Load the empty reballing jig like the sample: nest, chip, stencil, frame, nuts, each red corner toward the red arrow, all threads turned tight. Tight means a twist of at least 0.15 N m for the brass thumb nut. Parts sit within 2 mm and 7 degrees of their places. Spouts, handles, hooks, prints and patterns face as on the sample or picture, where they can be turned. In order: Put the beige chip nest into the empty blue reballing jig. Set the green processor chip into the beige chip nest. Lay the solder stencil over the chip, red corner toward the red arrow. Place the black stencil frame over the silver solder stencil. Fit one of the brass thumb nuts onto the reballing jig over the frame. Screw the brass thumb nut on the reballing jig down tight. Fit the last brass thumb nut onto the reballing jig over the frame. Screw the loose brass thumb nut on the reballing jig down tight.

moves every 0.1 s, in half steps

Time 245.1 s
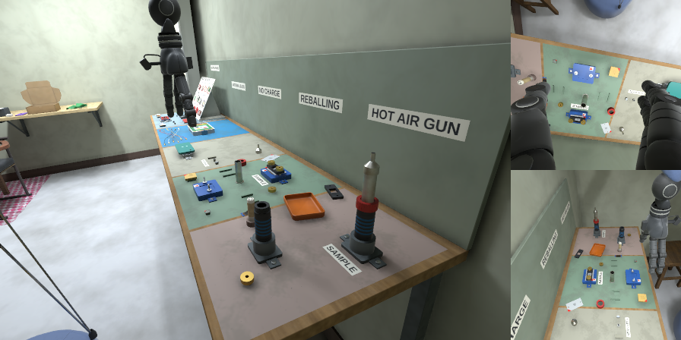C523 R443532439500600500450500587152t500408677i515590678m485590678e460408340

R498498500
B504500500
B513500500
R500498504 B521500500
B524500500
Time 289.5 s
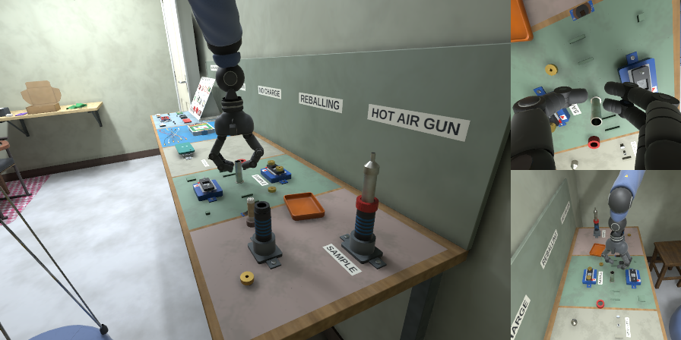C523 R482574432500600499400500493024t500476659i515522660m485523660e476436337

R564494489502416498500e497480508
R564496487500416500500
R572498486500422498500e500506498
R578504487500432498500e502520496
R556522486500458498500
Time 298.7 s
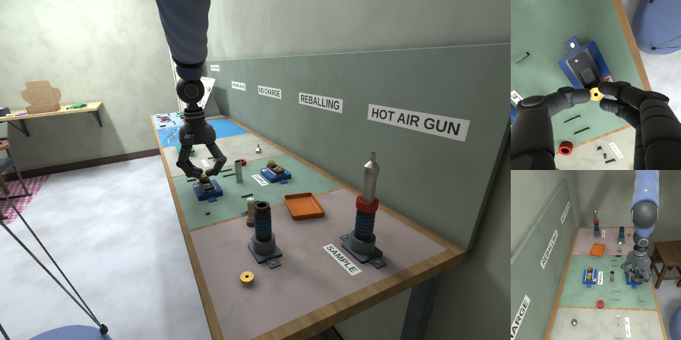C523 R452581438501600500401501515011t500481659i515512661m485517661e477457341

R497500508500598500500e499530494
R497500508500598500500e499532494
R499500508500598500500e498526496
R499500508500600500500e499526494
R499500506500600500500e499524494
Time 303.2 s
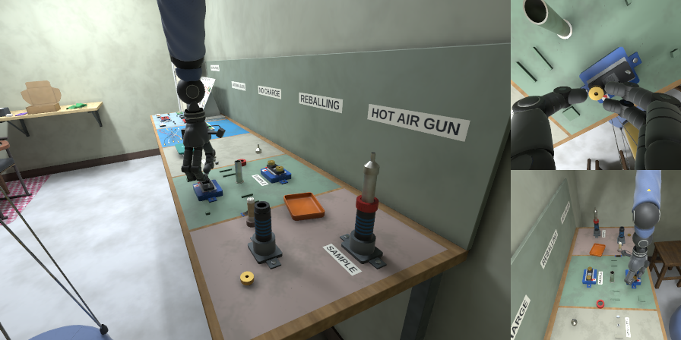C523 R452582439500600500484500401025t500475659i515523661m485522661e475441349

R498498500500402500500e496474514
R498496502502402500500
R498496500502400500500e494472513
R496498500500398500500
R496496502500400500500
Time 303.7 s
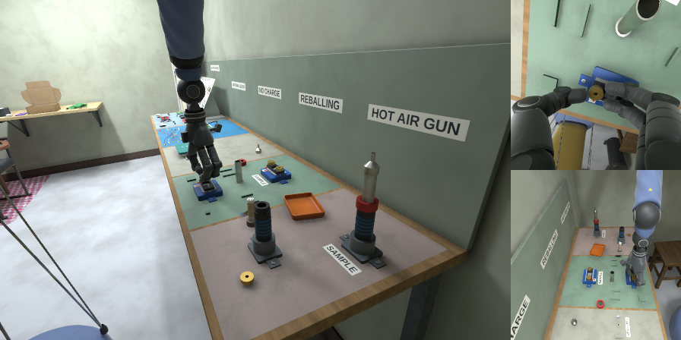C523 R452582439500600500570500429025t500475659i515523661m485522661e474433354

R498498500500400500500e491470521
R500496500502398500500
R496496502502398500500
R496496500500410500500
R498498500500446500500
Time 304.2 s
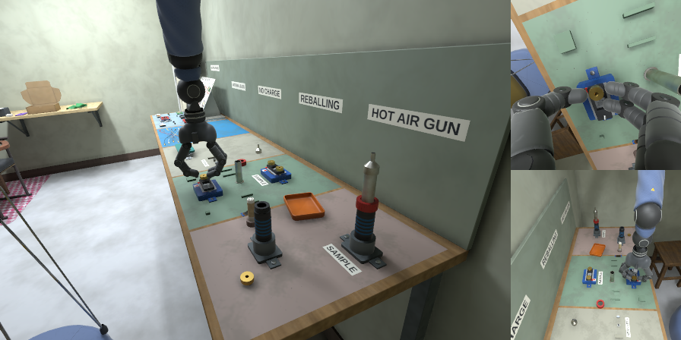C523 R452582438500600500599500513025t500475659i515523661m485522661e471424359

R498498502500482500500
hold
hold
R498496502500502498500t500506499i500494499m500494499
R498498502500504498500
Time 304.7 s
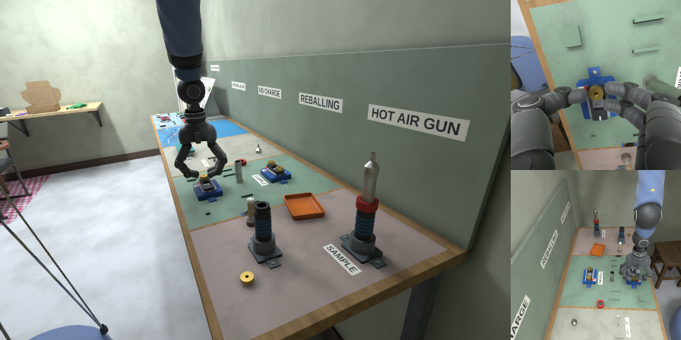C523 R452582439500600500598500520022t500477659i515522661m485521660e471424359

R498498500500506500500t500505500i500494500
R498498500500506500500t500498500i500495500m500495500
R498498500500506500500i500495500m500496500
R498498502500508500500i500495500m500495501
R496498502500514500500t500503499i500498499m500498499
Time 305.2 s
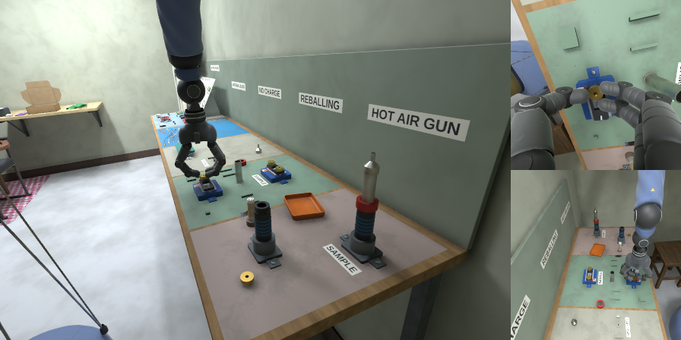C523 R452582439500600500599500514014t500478659i515514660m485515660e471424359

R494498499500524500500t500510495i500494496m500494496e502508496
R494498499500554500500t500515492i500490493m500489493
R496498500500584500500t500516491i500487492m500487492
R496498500500598500500t500517491i500485492m500485492
R496498500500600500500e508534481
